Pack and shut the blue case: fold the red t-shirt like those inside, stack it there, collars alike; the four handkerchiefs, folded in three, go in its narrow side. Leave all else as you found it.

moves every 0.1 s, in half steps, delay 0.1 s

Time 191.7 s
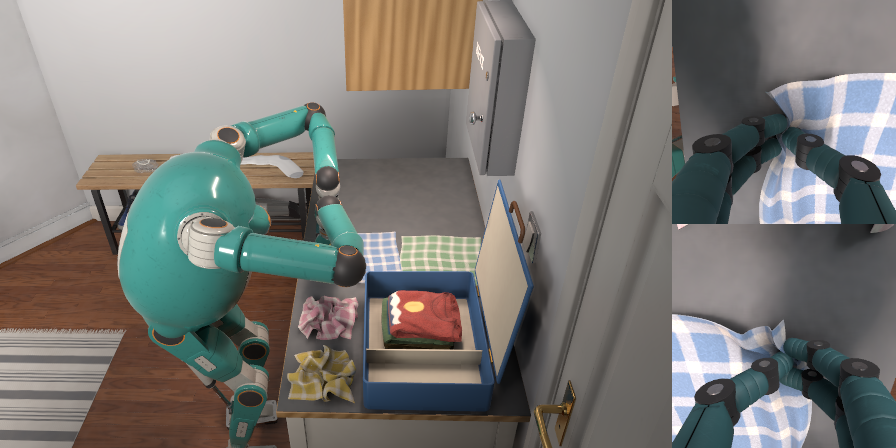C536 R485793587500600500400500497000t500499644i512508647m488502643e496725514 L483794625499600500600501502000t500507646i512494647m488492648e471720698

Rt500529478 Lt500490495i500508496m500510495
Lt500482491i500514493m500516492
R502494501 L502496501t500478487i500518491m500518490
R500488500 L502488501
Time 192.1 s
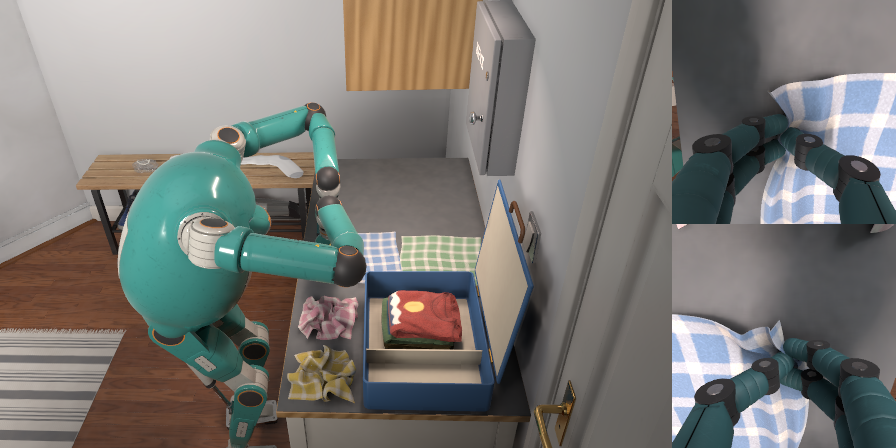C536 R485793587499600500400499497000t500499644i512508647m488501643e496725514 L483794625499600500600501502000t500506645i512495647m488495647e471720698

R491488504500502500500 L498490503500502500500
R483494506500506500500 L493494508500506500500
R479498509500508500500 L490498510500508500500
R481498510500510500500m500484491 L490498510500508500500
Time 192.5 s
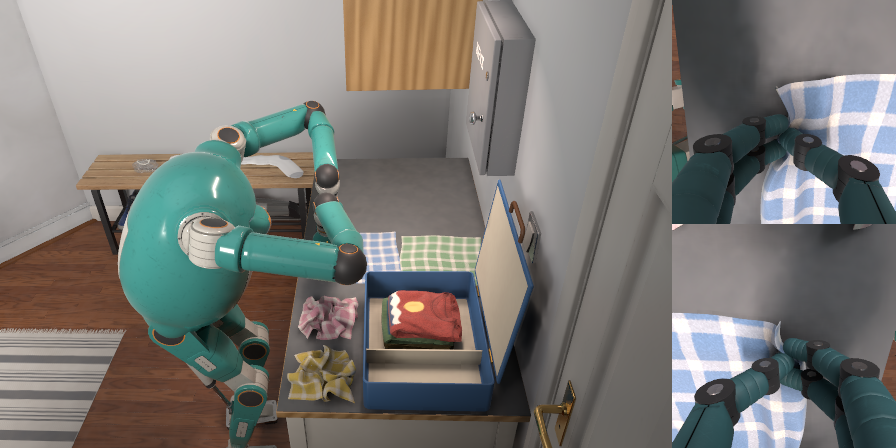C536 R482791588500600501400500500000t500499644i512508647m488501643e496725515 L483792627500600500600500500000t500505645i512495647m488495647e470719699

R480498512500508500500 L490498510500508500500
R481498510500508500500 L491498509500508500500
R488500505 L494498506
hold
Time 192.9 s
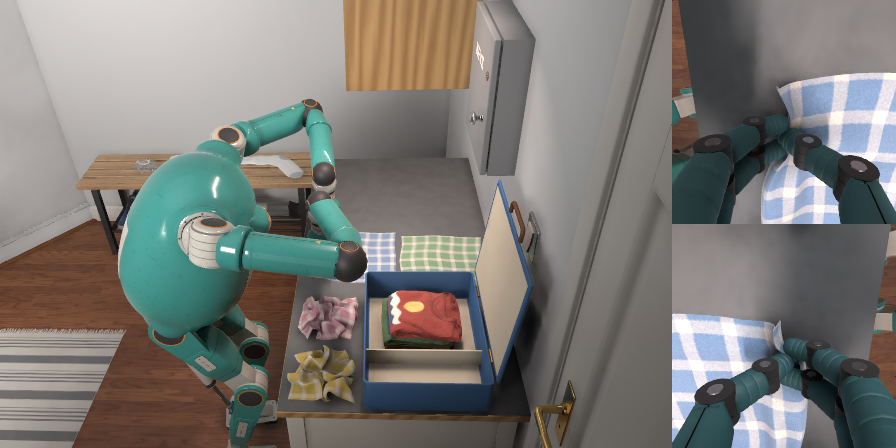C536 R478791590500600501400500506000t500499644i512508647m488501643e497725518 L481792629500600500600500494000t500505645i512495647m488495647e468718701

hold
R500500500
hold
R502498501499500502500 L501498498
R509486500500500504500 L507488499500500504500
R515474497501500507500 L516474500501500507500e506478494
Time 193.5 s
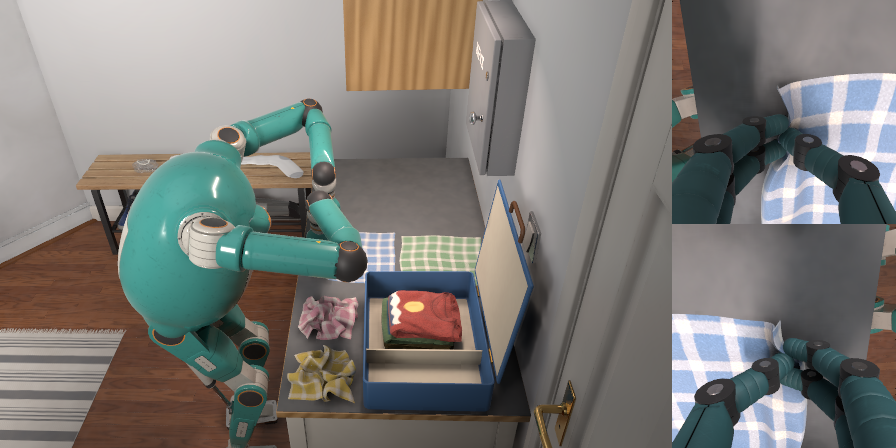C536 R478791591500600500400500506000t500499644i512508647m488501643e497725519 L481791629500600500600500494000t500505645i512495647m488495647e468718701

R521468496500500509500 L522468501501500510500
R523470497501500510500 L522470501501500510500
R529474498501500514500 L528474499501500514500
R536480497501500519500 L533480498501500519500
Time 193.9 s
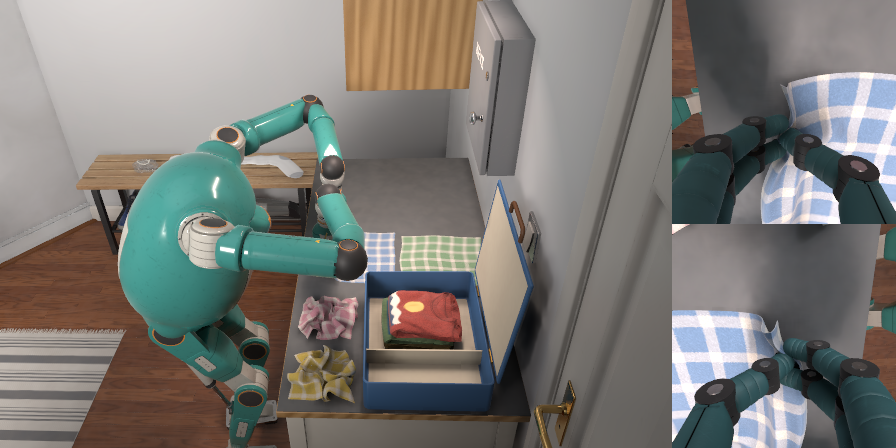C536 R482785590493600501400493506000t500499644i512507647m488501643e497722516 L485785629494600501600506494000t500505645i512496647m488495647e469714700

R538484498500500521500 L539484496502500522500
R538488498500500521500 L539486496502500522500
R538498498502500522500 L539496496501500523500
R539510496503500524500 L538508498501500523500
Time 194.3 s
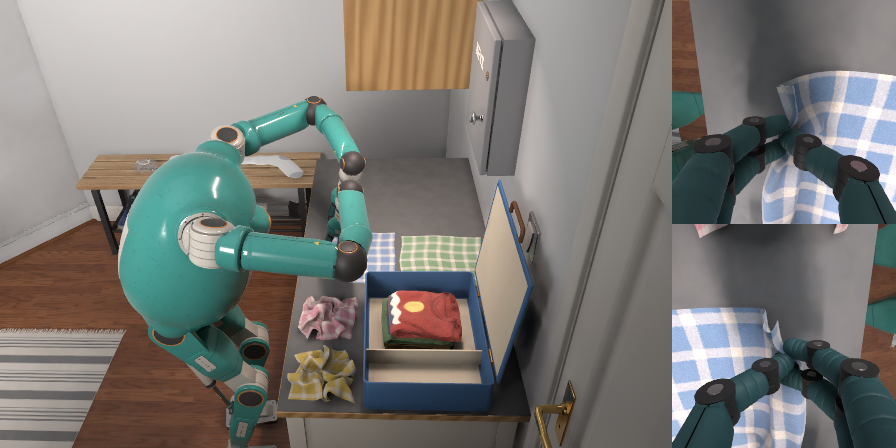C536 R490781590479598501402479506000t500499644i512507647m488501643e496722515 L492781628479598502597522494000t500505645i512496647m488495647e473713695

R540516497502500526500 L539516499503500524500
R538516498501500523500 L538516498503500524500
R532520500500500521500 L531520497501500523500
R526526498501500519500 L524526497501500519500
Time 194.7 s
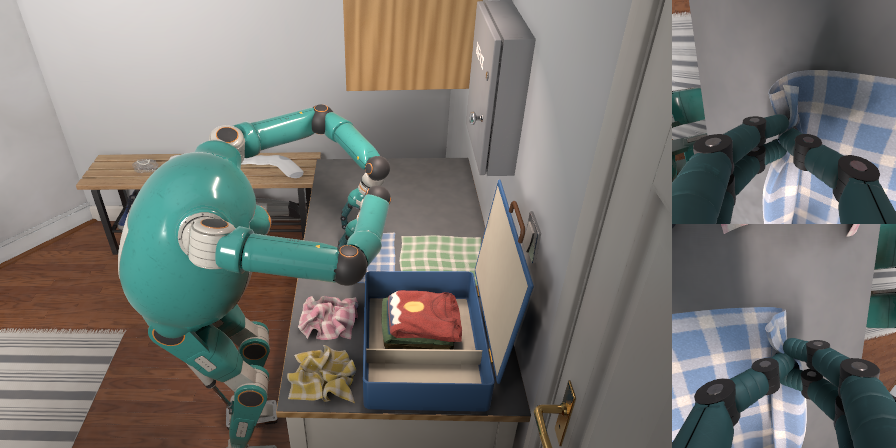C536 R497783589461592503408461506000t500499644i512507647m488501643e496727517 L500784628461592503592539494000t500505645i512496647m488495647e479718686

R522530498501500519500 L523530499500500516500
R519528499500500516500 L522526498500500516500
R512518500500500509500e500506516 L513516498
L504506500501500503500
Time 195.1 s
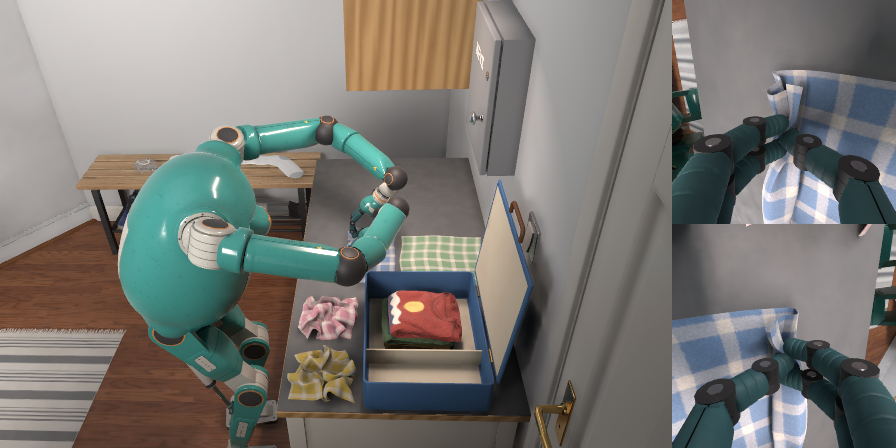C536 R502789589448585503415448505000t500499644i512507647m488501643e496732522 L505789628448585503585552495000t500505645i512496647m488496647e483723678

hold
R500500500
hold
hold
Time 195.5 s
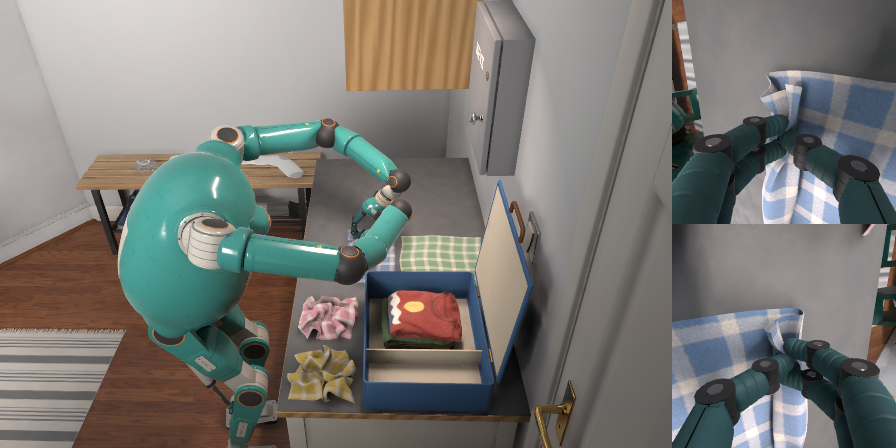C536 R502790589447585503415447505000t500499644i512507647m488501643e496732523 L505790628447585503585553495000t500505645i512496647m488496647e483724677

R504496497 L503496502
R505492496 L509492505
R506490494 L511490504
R506492494 L511492504
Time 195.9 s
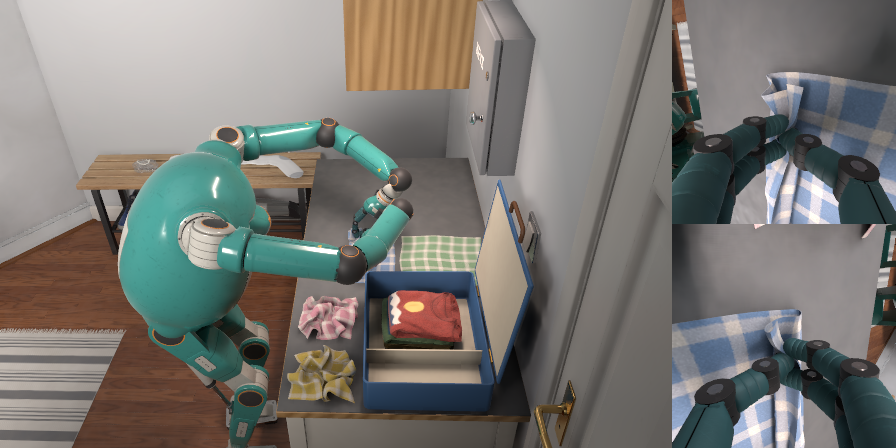C536 R503789588448585503415447505000t500500644i512507647m488501643e496731522 L506789628447585503585553495000t500505645i512496647m488496647e483724677

R506492494499500502500 L509492505
R504492493 L508490507
R501494494 L505494507
L503498506
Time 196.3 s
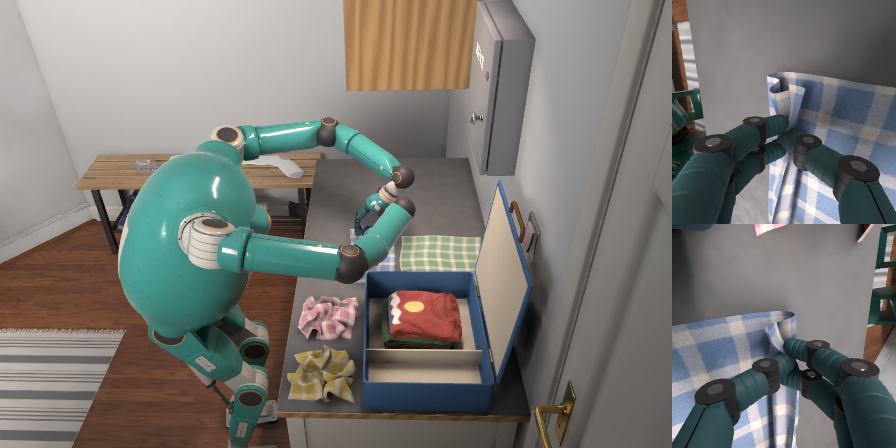C536 R504787587447585504415447506000t500500644i512507647m488501643e496730522 L508787629447585503585553494000t500505645i512496647m488495647e484723676

hold
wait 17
R499504497499500497500 L500502504501500498500
R496510503499500486500 L491510500502500485500
R491516509498498471500 L482516495500500470500
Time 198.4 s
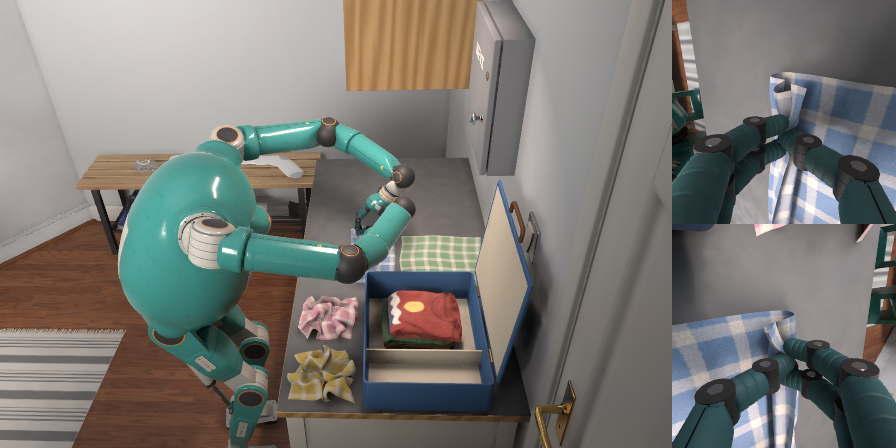C536 R504787588448585504415448506000t500500644i512507647m488501643e496730522 L508787629447585503585553494000t500505645i512496647m488496647e484723676

R486516508497498464500 L480516496498500462500
R484514505498500462500 L480514498498500462500
R486512501498500462500 L484514500498500462500
R488508500499500465500e501478487 L489510499496500466500e477482537
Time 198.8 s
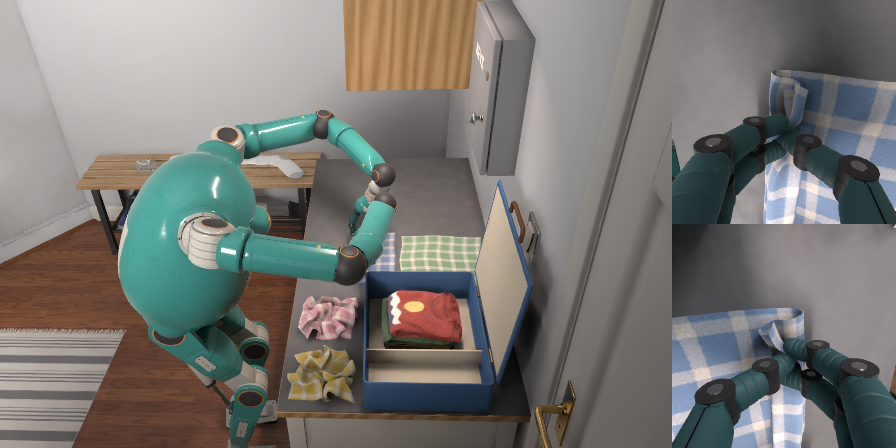C536 R503790589470595502405470506000t500500644i512507647m488501643e496728518 L505791628470595503595530494000t500505645i512496647m488496647e479720686

R495504502500500479500 L494504499497500480500
Rt500528479 L497500501499500493500
Lt500480489
hold
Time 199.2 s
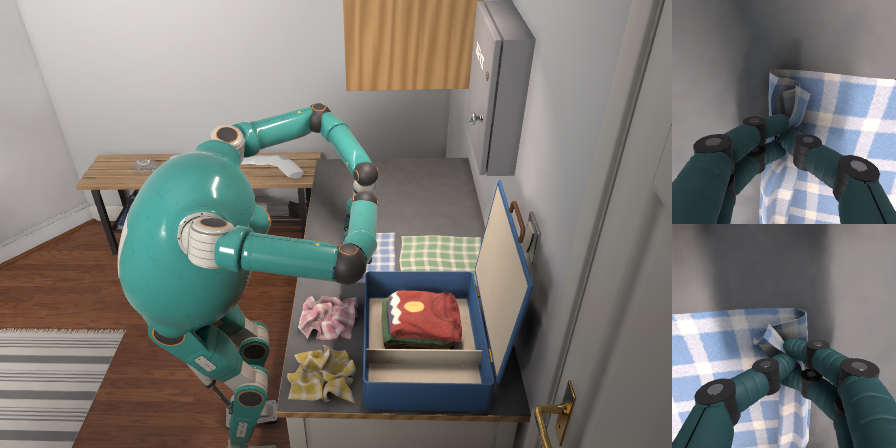C536 R502791589486599501401486506000t500500644i512507647m488501643e496725516 L504792628486599501599514493000t500505645i512496647m488496647e476717691

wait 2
R498500499
L499500497
R498500499
hold
